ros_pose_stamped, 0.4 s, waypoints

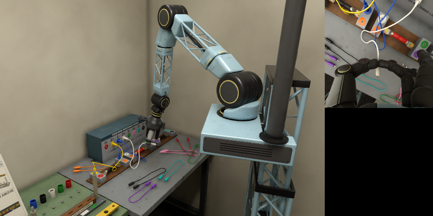R 544 -293 130, 22 9 -97, 15 -99 -5, 0, tips 0 -12 158, 30 107 170, 0 8 161, -30 107 170. Base. Camera 78 1042 832, 26 -91 -32, -96 -28 1
pose: {position: {x: 0.5437, y: -0.2929, z: 0.1296}, orientation: {x: -0.990, y: -0.073, z: -0.115, w: 0.035}}
gripper: {position: 0.0000}
thumb: {thumb_x: 0.0000, thumb_y: -0.0122, thumb_z: 0.1584}
index: {index_x: 0.0303, index_y: 0.1072, index_z: 0.1696}
middle: {middle_x: 0.0000, middle_y: 0.0076, middle_z: 0.1610}
ring: {ring_x: -0.0303, ring_y: 0.1073, ring_z: 0.1696}
base: {forward: 0.0000, left: 0.0000, turn_left: 0.000}

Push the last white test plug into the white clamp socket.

pose: {position: {x: 0.5633, y: -0.2887, z: 0.1300}, orientation: {x: -0.974, y: -0.047, z: -0.218, w: 0.045}}
thumb: {thumb_x: 0.0000, thumb_y: 0.0028, thumb_z: 0.1484}
index: {index_x: 0.0303, index_y: 0.1046, index_z: 0.1719}
middle: {middle_x: 0.0000, middle_y: -0.0165, middle_z: 0.1440}
ring: {ring_x: -0.0303, ring_y: 0.1047, ring_z: 0.1718}
base: {forward: 0.0001, left: 0.0000, turn_left: 0.000}
